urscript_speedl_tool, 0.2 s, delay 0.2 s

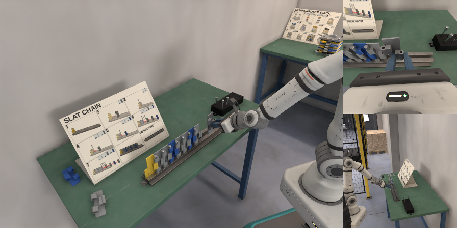R 160 668 843, -57 53 63, 71 -6 70, 22. Base. Camera 782, -4 58 81, 100 6 0

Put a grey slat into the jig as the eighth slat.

speedl(in_tool([-0.003, -0.005, 0.016, 0.00, 0.00, 0.00]), a=5)
rq_move(255)
set_base([0.000, 0.000, 0.00])
